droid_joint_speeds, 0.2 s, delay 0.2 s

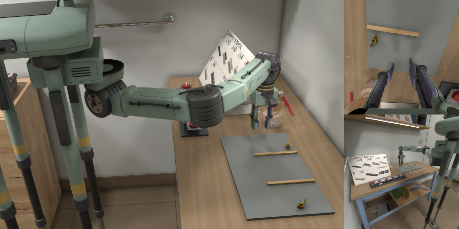R joints 45 98 -88 93 98 -91 -46, 770 16 90, -1 0 -100, -100 -6 1, 37. Torso joints 613. Base. Camera 307 -1112 809, 10 87 -49, 99 -14 -4

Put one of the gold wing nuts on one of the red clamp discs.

[-0.17, -0.04, -0.04, -0.56, -0.03, -0.06, 0.31, 0.72, 0.000, 0.000, 0.000, 0.00]
